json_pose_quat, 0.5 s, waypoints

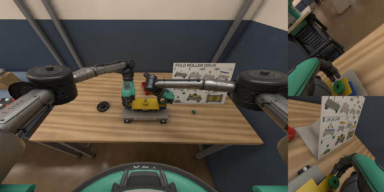R 463 -124 129, 0 -1 -100, 35 -94 0, 35, tips 15 22 124, 24 71 125, 6 72 126, -10 40 66, -22 39 59. L 465 106 130, 0 0 -100, 100 -1 0, 35, tips 15 -22 124, 24 -72 125, 6 -72 125, -10 -41 65, -21 -39 60. Base. Head 0 47. Camera 90 0 605, 66 0 -75, 0 -100 0
{"right": {"position": [0.463, -0.124, 0.129], "rotation": [0.002, 0.984, 0.177, -0.001], "gripper": 0.035, "thumb": [0.015, 0.022, 0.124], "index": [0.024, 0.071, 0.125], "middle": [0.006, 0.072, 0.126], "ring": [-0.010, 0.040, 0.066], "little": [-0.022, 0.039, 0.059]}, "left": {"position": [0.465, 0.106, 0.130], "rotation": [0.001, -0.711, -0.703, 0.002], "gripper": 0.035, "thumb": [0.015, -0.022, 0.124], "index": [0.024, -0.072, 0.125], "middle": [0.006, -0.072, 0.125], "ring": [-0.010, -0.041, 0.065], "little": [-0.021, -0.039, 0.060]}, "base": [0.000, 0.000, 0.000], "head": [0.001, 0.821]}

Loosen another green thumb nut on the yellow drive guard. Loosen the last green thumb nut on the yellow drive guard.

{"right": {"rotation": [0.002, 0.985, 0.172, -0.001], "gripper": 0.026, "thumb": [0.015, 0.026, 0.125], "index": [0.024, 0.066, 0.125], "middle": [0.006, 0.066, 0.126], "ring": [-0.010, 0.040, 0.065], "little": [-0.021, 0.039, 0.060]}, "left": {"position": [0.466, 0.106, 0.130], "gripper": 0.028, "thumb": [0.015, -0.026, 0.124], "index": [0.024, -0.068, 0.125], "middle": [0.006, -0.068, 0.125]}, "head": [0.001, 0.819]}
